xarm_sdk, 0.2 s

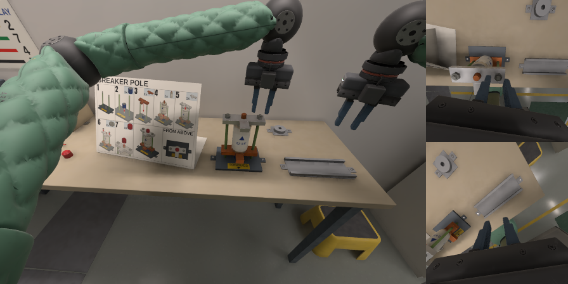R 477 -414 212, 0 0 -100, -57 -82 0, 27. L 557 -194 224, 0 1 -100, -36 -93 0, 27. Camera 145 -14 453, 76 -7 -64, -9 -100 0
right.set_servo_cartesian([476.5, -413.8, 211.9, -179.9, -0.2, -34.6])
right.set_gripper_position(209)
left.set_servo_cartesian([557.2, -194.4, 224.0, -179.7, 0.4, -20.9])
left.set_gripper_position(210)

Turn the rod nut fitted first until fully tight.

right.set_servo_cartesian([476.0, -413.5, 212.3, -179.9, -0.2, -34.6])
left.set_servo_cartesian([563.2, -173.0, 242.7, -179.7, 0.4, -3.4])
